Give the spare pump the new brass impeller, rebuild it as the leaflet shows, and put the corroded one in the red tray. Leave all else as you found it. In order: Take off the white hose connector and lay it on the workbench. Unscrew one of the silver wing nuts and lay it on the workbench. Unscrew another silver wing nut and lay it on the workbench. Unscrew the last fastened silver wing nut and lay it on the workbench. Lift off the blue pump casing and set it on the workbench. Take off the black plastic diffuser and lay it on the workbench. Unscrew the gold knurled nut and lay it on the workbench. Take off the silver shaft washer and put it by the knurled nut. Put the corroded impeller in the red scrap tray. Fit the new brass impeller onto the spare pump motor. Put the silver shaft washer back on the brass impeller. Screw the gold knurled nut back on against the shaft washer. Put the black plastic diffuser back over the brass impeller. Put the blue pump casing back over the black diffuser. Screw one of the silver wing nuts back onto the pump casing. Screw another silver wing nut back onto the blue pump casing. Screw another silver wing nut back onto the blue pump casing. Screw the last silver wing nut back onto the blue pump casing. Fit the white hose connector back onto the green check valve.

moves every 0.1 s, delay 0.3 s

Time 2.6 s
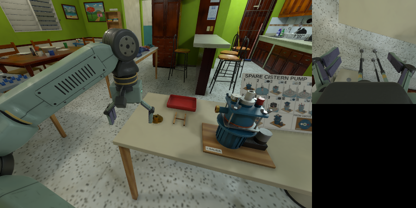C534 R479572331500600500600500498120e422550273 E502533

hold
R500498500
R500492500e500492500
R500485500e500484500
R500478500e500479500
R500474500e501477501
R500474500e501476500
R500478500e500479500
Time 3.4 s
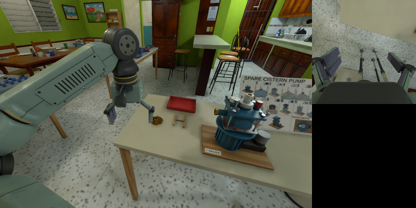C534 R479571331500600500600500498120e422550273 E502533

R500480500e500480500
R500481500e500480500
R500481500e500480500
R500480500e500480500
R500480500e500480500
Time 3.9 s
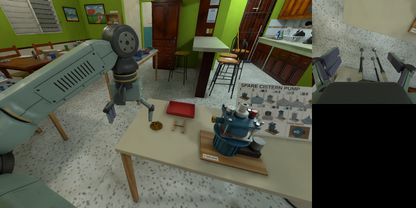C534 R479570331500600500600500498120e423550273 E502533

R500482500e499481500
R500488500e498484499
R500496500
hold
hold
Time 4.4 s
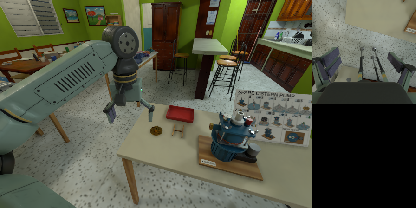C534 R479572331500600500600500498120e422550273 E502533

hold
hold
R511496499e505488499
R525492498e511479504
R543487496e518474514
R553485496e524473523
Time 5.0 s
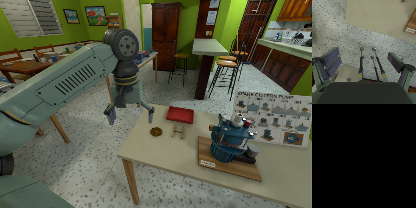C534 R479572331500600500600500498120e423549273 E502533

R546487497e523478520
R532491497e517485513
R517495498
R505498500
hold
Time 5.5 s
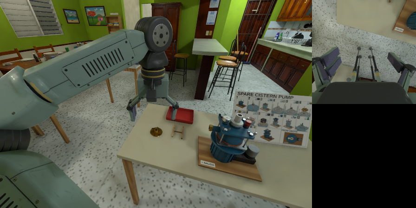C534 R502565330499600500600501498120e434536282 E502533

hold
E500502
E497514
E494532
E492541
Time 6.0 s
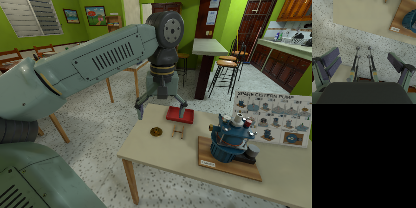C534 R504565329500600500600500498120e434536282 E502533

E494534
hold
hold
hold
hold
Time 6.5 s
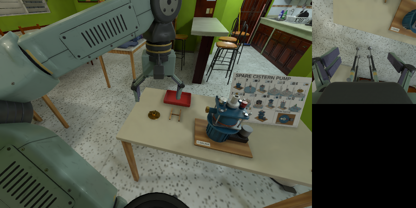C542 R502561331500600500600500501120e433532282 E500542

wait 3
B502497498
B506491493
B510483488
B513477483
B517471479
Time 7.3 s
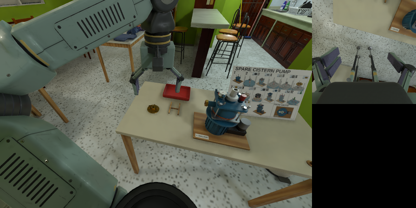C543 R501561331500600500600500501120e434532283 E500543

B519466475
B522462472
B523461471
B523460471
B522460471
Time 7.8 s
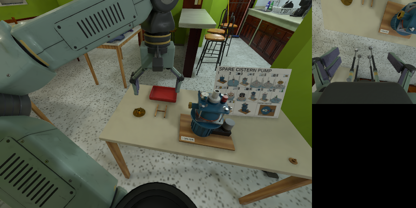C543 R501561331500600500600500501120e436532284 E500543

B521462472
B520465474
B518470477
B515475481
B511481486
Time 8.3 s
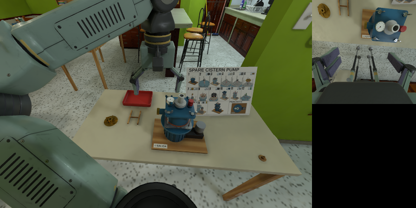C543 R501561331500600500600500501120e435532283 E500543

B507488491
B503495496
hold
hold
hold
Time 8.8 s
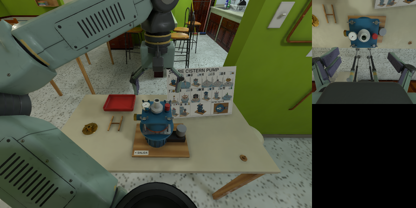C543 R501561331500600500600500501120e432532282 E500543

hold
R500502504500485500490
R499505508500469500478e502497500
R499506510500461500500e500505507
R499508511500459500472e500504506
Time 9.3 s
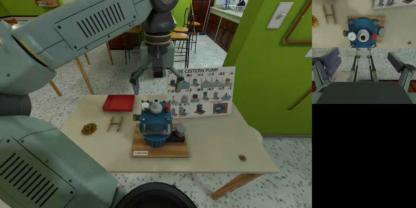C543 R501561331500600500600500503120e433531281 E500543

R499509510500458500500e500503504
R499510508500458500476e500502502
R499511506500459500500e498506504
R499512505500457500483e498505503
R500513503500457500500e498505502
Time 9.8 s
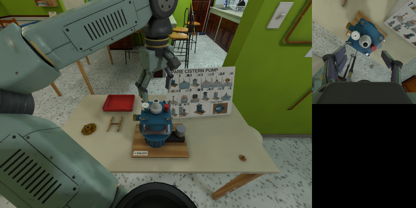C543 R501565336500600500571500571084e433532284 E500543

R500515502501460500491e497506501
R500526501501475500500e494511501
R500536500500490500500
R500533500
R500522500
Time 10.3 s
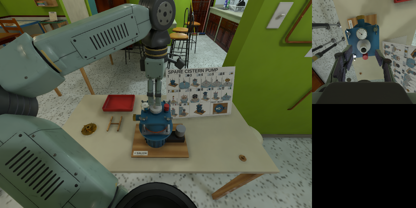C543 R501573339500600500503500600062e431536285 E500543

R500510499
R500503500500500500474
hold
hold
hold
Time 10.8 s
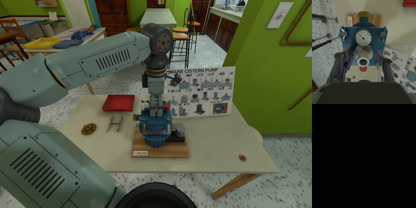C543 R500585338500600500498500600062e429540285 E500543

hold
hold
hold
hold
hold
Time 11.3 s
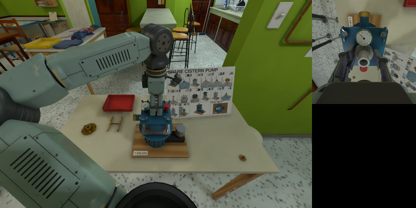C543 R500585338500600499498501600048e429540285 E500543

hold
R500489501
R499479501
R495474499
R487478496
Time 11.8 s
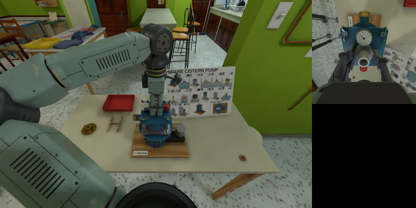C543 R500585338500600499498501600048e429540285 E500543

R468488491
R451497486
R442503482
R440505482e478519454
R439508482e484509446
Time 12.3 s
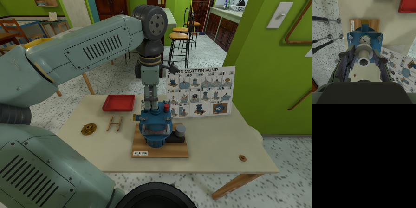C543 R490575335500600500498500600048e424541275 E500543

R439512481e491501443
R441516482e495503447
R443519483e498505452
R443525483e500507456
R445530483e498516463
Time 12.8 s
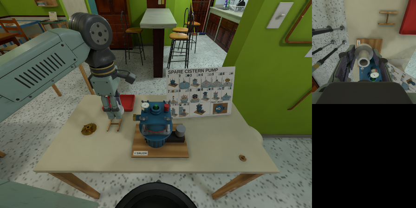C543 R458580325501600500498500600048e417548247 E500543

R450536485e501512467
R454542487e502511471
R459547488e499520478
R465553490e496530483
R473558493e496532487
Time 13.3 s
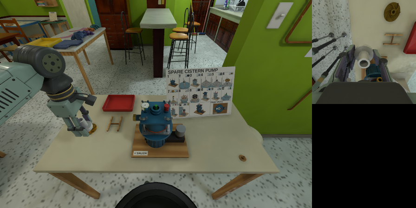C543 R429596316501600499498501600047e417554227 E500543

R480560494e497531491
R487557496e498527493
R493549498
R497538500
R499528500
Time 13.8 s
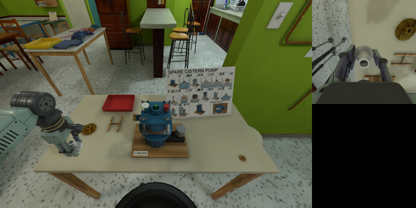C543 R414626311501600499498501600047e415570221 E500543

R500519501
R500516500
R500509500
hold
hold
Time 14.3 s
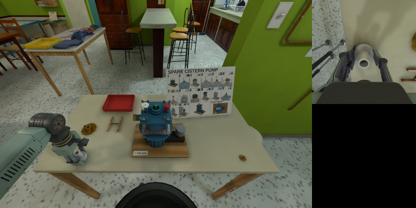C543 R412643311500600500498500600047e415577221 E500543

R500501500500501500515
hold
hold
hold
hold
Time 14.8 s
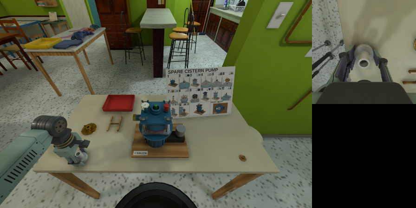C543 R412644311500600500499500600052e415577221 E500543

hold
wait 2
R500488500
R500475500500500500503
R501457500500504500500
R502444502500509500494
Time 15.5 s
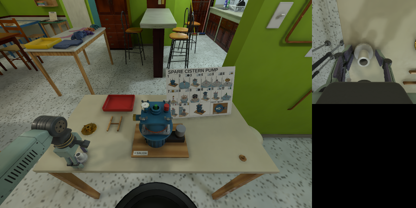C543 R412642311500600500499500600063e415576221 E500543

R506436504500516500500
R511438507499521499488
R519441512499524499500
R527443517500525500496
R535450521500524500500
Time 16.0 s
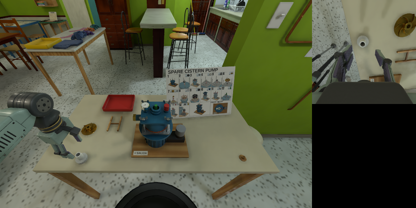C543 R415613313500600500521500598055e416562223 E500543

R541456526499525500496
R547463529499525499500
R550469531500524499496
R552476532500524499500
R553482532500524500497
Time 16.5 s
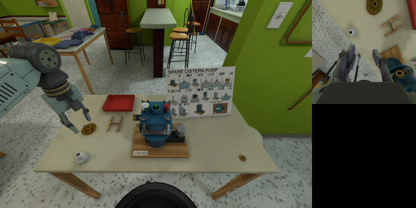C543 R434587325500600500562501578047e416550240 E500543

R555486534500525500500
R556489534500525499497
R555493533500524499500e519491552
R555495534501524500497
R555497533501523500500
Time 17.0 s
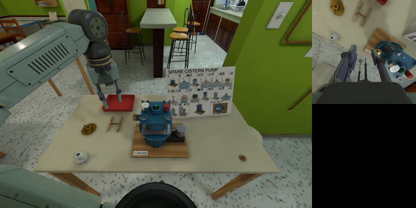C543 R463577343500600499591501542038e421544269 E500543

R549501530501521499500
R534510521501515499500
R518518511501509499500
R506522504
R501520501500501500503
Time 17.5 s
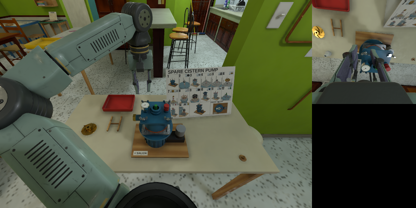C543 R489577359500600499600500504035e433542294 E500543

R499513500500500500503
R500505500501500500503
R500500500501499500496
hold
hold
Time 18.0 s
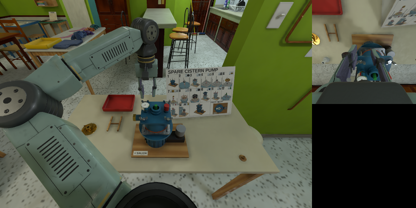C543 R491585360500600500600500501038e432547295 E500543

hold
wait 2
R499500482
R498500467
R490499481e489499482
R481500500
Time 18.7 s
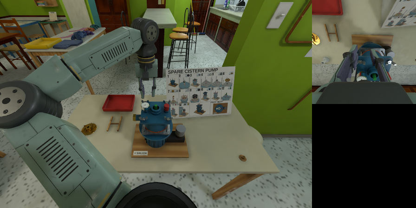C543 R491585359500600500600500502034e431546293 E500543

R474500509
R475501506
R493500509
R514500516
R526500514
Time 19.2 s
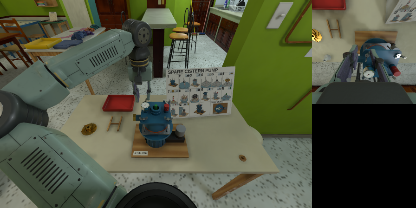C543 R483585354500600500600500501035e426548287 E500543

R525500503
R515499484
R503500471
R491500482
R482500502
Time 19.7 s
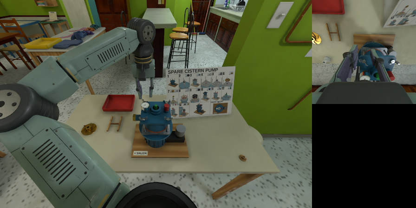C543 R490585358500600500600500501034e431546293 E500543

R475500509e494503492
R475500505e494502490
R493500509e502500503
R514500516e512497518
R526500513e515494521
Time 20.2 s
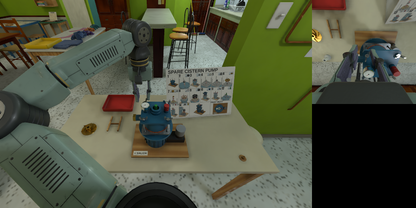C543 R483585354500600500600500501035e426548287 E500543

R524500503e510496513
R513500484e499497496
R503500472e490499483
R492500483e490502486
R482499502e494504493
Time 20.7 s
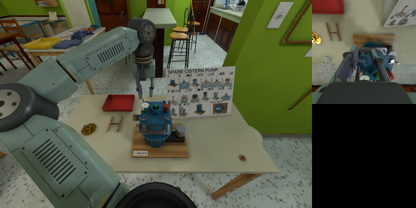C543 R490585358500600500600500501034e431546293 E500543

R474500508499500499500e494505493
R475501505
R494500509
R514500516
R525500513
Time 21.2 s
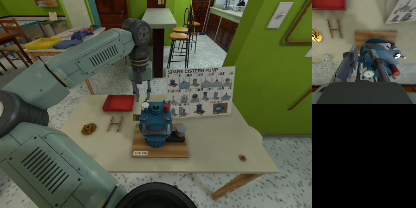C543 R483585354501600500600499501035e426548287 E500543

R524500503
R514499484
R503500472
R492500483
R482499502
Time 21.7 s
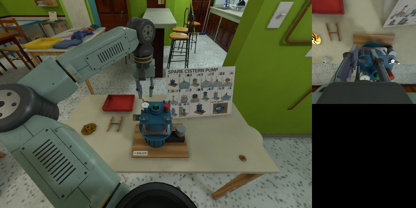C543 R490585358500600500600500501034e431546293 E500543

R474500508
R475501505
R494500509
R514500516
R526501513
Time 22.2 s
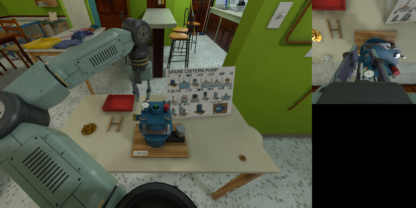C543 R483584354501600500600499501035e426549287 E500543

R524500503e511492511
R514499484
R502499472
R492500482
R482500502
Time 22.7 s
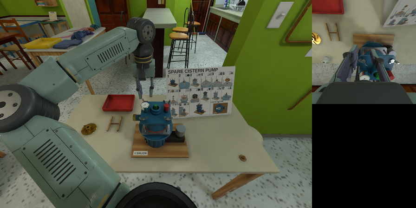C543 R490584358500600500600500501034e431546293 E500543

R475500509
R475500505
R493500509
R513500516
R526501513
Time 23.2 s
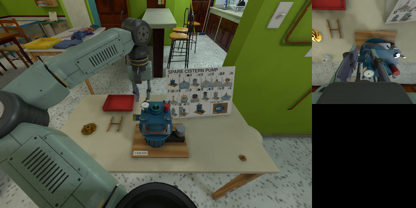C543 R483584354501600500600499501035e426548287 E500543

R525500503
R514499484
R502499472
R492500483
R483500502e495500492
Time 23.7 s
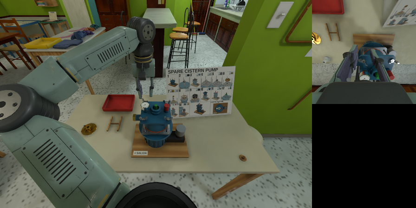C543 R490584358500600500600500501034e430547293 E500543

R475500509
R475500506
R493500509
R514500516
R526500513
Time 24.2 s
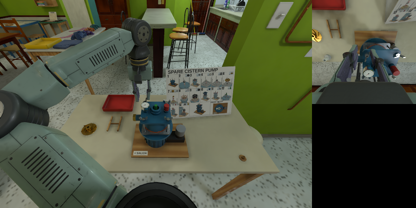C543 R483584354501600500600499501035e426548287 E500543

R524500505
R514500500
hold
hold
R500500500
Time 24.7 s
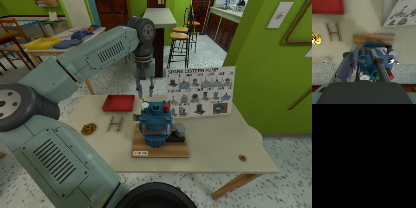C543 R490584359500600500600500501034e432547295 E500543

R500500497
R500500483
R498500472
R491499483
R482499502
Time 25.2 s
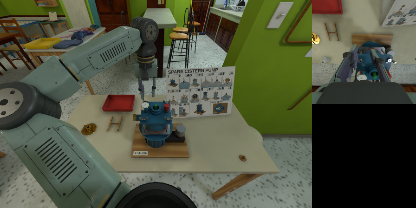C543 R491584356500600500600500501035e431547293 E500543

R475500509
R475501506
R493500509
R514500516
R526500513
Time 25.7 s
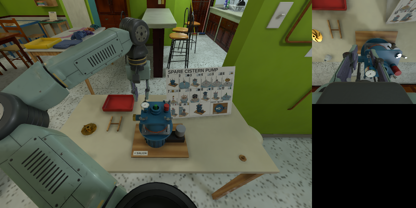C543 R482584354501600500600499501034e426549287 E500543

R525500503e512492513
R514499484e500494496
R503500472e490497483
R492500484
R482500502
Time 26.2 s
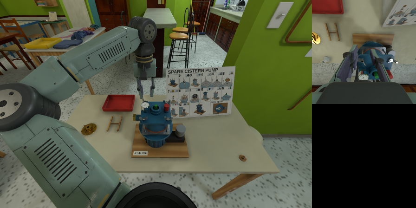C543 R490584356500600500600500501035e431546293 E500543

R475500508
R475500505
R494500509
R514500516
R526501513
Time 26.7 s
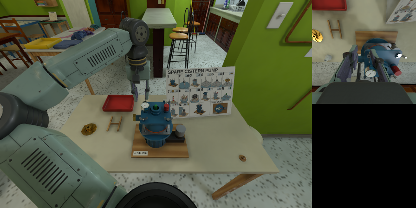C543 R482584354501600500600499501035e426549287 E500543

R525500503
R514499484
R503500470500502500495
R497500475500515500500
R493501488500525500488
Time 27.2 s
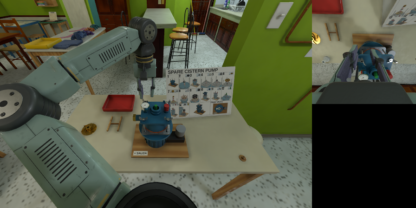C543 R490584357500600500600500501035e431547293 E500543

R494506498499520500500
R497510500499509500500
R499506499
R500502499500500500485
R500500500
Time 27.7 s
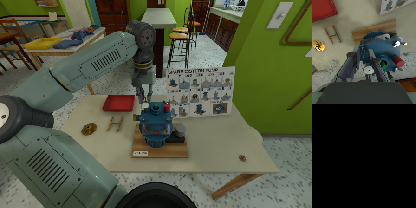C543 R489587350500600500597500474021e427552290 E500543

hold
hold
hold
hold
hold
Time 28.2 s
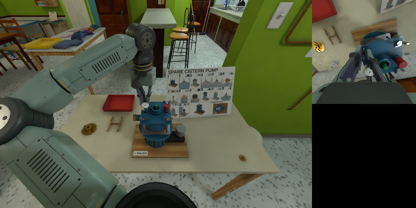C543 R488587350500600500597500474011e426552290 E500543

hold
R500499500500486500500e501492496
R500498500500471500500
R500497500500466500500
R500498500500468499500
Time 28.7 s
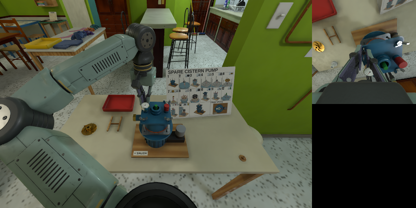C543 R489587350500600500598500482011e427551289 E500543

R500499500500480499500
R500499500500493500500
hold
hold
R500489500
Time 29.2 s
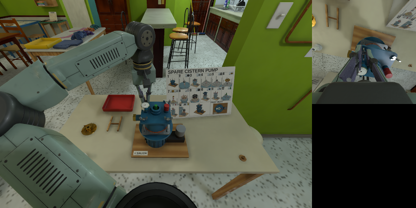C543 R488586350500600500597500525011e427546287 E500543

R499478500e505488498
R494474498500499500500e504486494
R485478495500497500500
R467489489500495500500
R449500483500493500500
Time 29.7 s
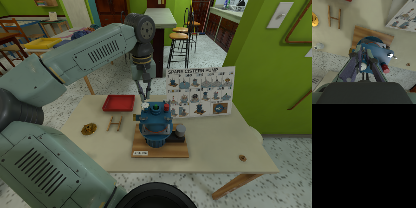C543 R487578350500600500597500526011e429542285 E500543

R439508479500491500500
R439513479499490500500e479517455
R441521480499490500500e486506451
R442528480499491501500e490504451
R447536482500491501500e491514459
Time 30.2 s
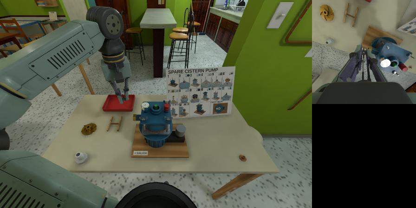C543 R462578340501600500592499539011e419547266 E500543

R452544484500490501500
R460551486500490501500
R467556488500491500500
R475560492500491500500
R481564494500490501500
